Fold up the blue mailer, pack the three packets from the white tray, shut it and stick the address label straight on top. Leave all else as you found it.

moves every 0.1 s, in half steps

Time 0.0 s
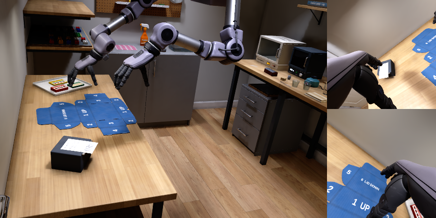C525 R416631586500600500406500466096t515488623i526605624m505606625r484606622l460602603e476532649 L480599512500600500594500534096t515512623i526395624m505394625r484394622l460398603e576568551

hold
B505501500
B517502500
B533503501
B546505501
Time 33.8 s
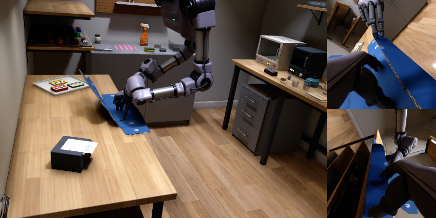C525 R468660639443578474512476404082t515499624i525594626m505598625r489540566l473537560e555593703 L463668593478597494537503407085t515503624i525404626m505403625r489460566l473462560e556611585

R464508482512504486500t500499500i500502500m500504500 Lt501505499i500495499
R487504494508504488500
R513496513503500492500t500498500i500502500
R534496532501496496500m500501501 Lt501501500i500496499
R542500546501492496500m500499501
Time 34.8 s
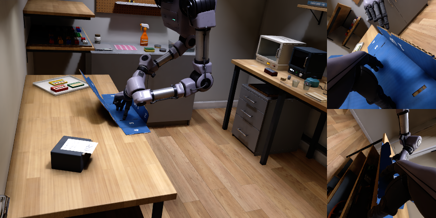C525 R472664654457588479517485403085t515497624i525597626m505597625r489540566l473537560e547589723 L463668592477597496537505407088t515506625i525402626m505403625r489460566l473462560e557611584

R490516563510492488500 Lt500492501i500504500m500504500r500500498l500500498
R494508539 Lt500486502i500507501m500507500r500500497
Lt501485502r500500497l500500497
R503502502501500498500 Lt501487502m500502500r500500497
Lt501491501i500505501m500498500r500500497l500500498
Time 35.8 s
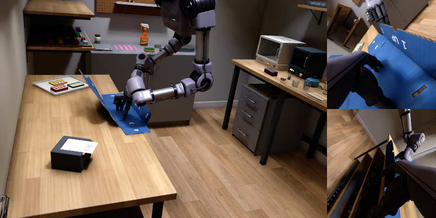C525 R471666662463591481520488403085t515497624i525597626m505597625r489540566l473537560e540587731 L463668592477597496537505407087t514505624i525402625m505405625r488459560l473462554e557611584

R501500506 Lr500500503l500500502
Lt501497500l500500502
Lr500500502l500500502
Lt501497501i500501500
R490500501500498500500 Lr500501502l500500501
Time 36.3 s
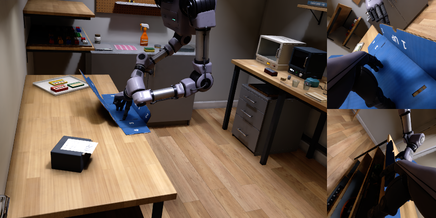C525 R471666663463591481520488403085t515497624i525597626m505597625r489540566l473537560e540587731 L463668592477597497537505407088t514506624i525402625m505404625r489459563l473462557e557611584

R471502498501492498500
R456500490503490495500 Ll500500501
R450496484507492493500
R454494479508496491500
R456492472507498490500
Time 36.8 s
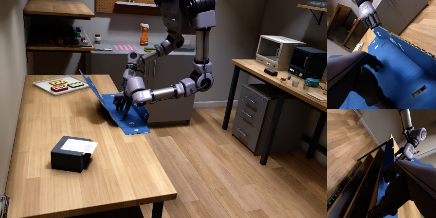C525 R460666659469594483525491404085t515497624i525597626m505596625r489540566l473537560e529594730 L463668593477597496537505407088t514506624i525402625m505404625r489460565l473462558e557611584

R465492463506500487500
R470494454504502486500m500501500
R481494449504500486500
R490494446507498486500
R503496444507496486500
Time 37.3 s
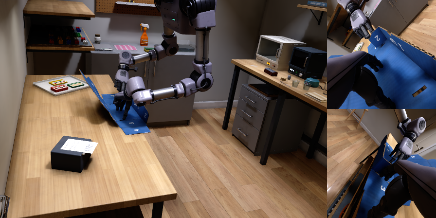C525 R455664646480597488525493403085t515497624i525597626m505596626r489540566l473537560e521603717 L463668593477597496537505407088t514506624i525402625m505404625r489460565l473462558e557611584

R513498447508494484500
R523498453509492482500m500501499
R535498458510492480500
R532502469509494479500
R519504481508496481500i500502499
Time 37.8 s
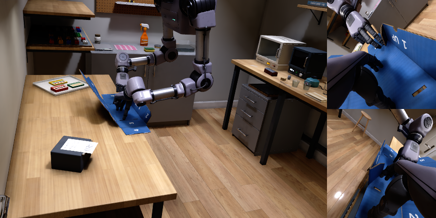C525 R462664635497600495530496405085t515497624i525595626m505597625r489540566l473537560e520609701 L463668592477597496537505407088t514505624i525402625m505404625r489460565l473462558e557611584

R484502492505498484500 Lt501498500
R443500496503502488500i500502499m500500501
R417500506501504491500i500502500
R418500523500504493500i500501500
R429502542501504491500i500499500
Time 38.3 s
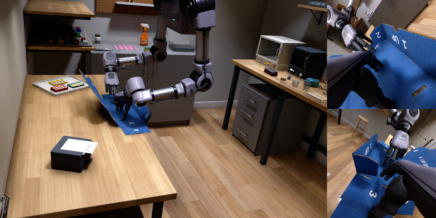C525 R446665637507600497528495404086t515497624i525598625m505597626r489540566l473537560e503611698 L463668592477597496537505407088t514506624i525402625m505404625r489460565l473462558e557611584

R440502559501504491500
R445502567504504491500
R440500566505502489500
R432498556508502481500
R427498543512502474500
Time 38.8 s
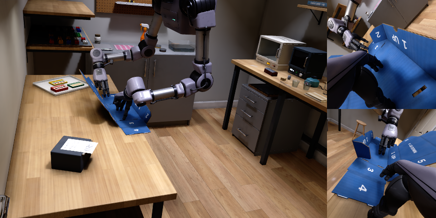C525 R430665652520598501525495403085t515497624i525596625m505597626r489540566l473537560e485607705 L463668593477597497537505407088t514506623i525402625m505404625r489460565l473462558e557611584

R421500518516504472500
R419504485516504472500
R440504456513504477500
R477502437
R520506451502500501500
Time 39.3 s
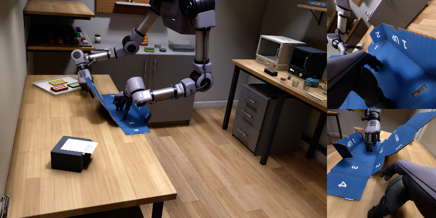C525 R417665644538592509522500402085t515497624i525596625m505597626r489540566l473537560e461601690 L463668592477597496536505407088t514506624i525402625m505404625r489460565l473462558e557611584

R543506482497498508500
R554502512496500514500
R560500522492502519500
R560498518492504523500i500500501
R558492514490506529500
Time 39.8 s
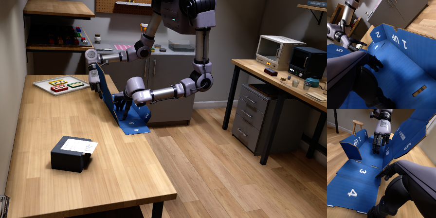C525 R430665645522597503520499402085t515497624i525597625m505597626r489540566l473537560e479608698 L463668592477597497536505407088t514506624i525402625m505404625r489460565l473462558e556611584

R556488506492510531500
R557488497495512526500
R556490487499514521500t500502501i500501500
R553490477500514519500t500507501i500499500m500497500r500500498l500500499
R550492468497514519500t500513501i500496500m500494500r500500497l500500497
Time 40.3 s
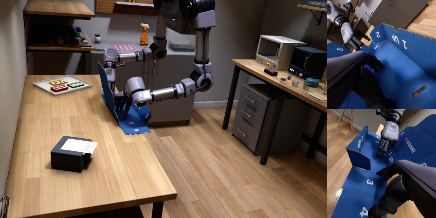C525 R443662642501600499509499400079t515501625i525595626m505595626r489540565l473538559e503609707 L463668593477597497536505407088t514506623i525402625m505404625r489460565l473462558e556611584

R543494456497516519500t501522500i499491501m500490500r500500497
R534498455497514519500t501519499i499491500m500491499r500500497l500500497
R521500457496512517500t501517498i499489500m500490499r500500497l500500498
R512502460496512517500t499488499i500500499m500502500r500500503l500500503
R507504459496512517500t499483500i500504499m500506500
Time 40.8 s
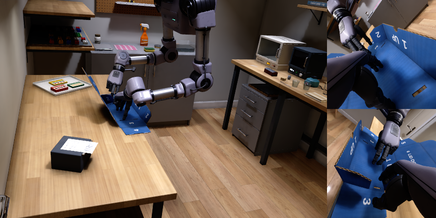C525 R449661630484599497496496400054t516516625i524585626m505584625r489540564l473537558e520610699 L463668592477597497536505407088t514506623i525402625m505404625r489460565l473462558e556611584

R502504463497510515500t499488500i500501499m500503500r500500504
R494506465496506514500t500496500i500499500m500501501
R491506473496504514500t500502500i500498500m500497500
R497504486495500511500t500504500i500499500m500499500
R511496505493494510500t500511499i500495500m500496499r500500498l500500499
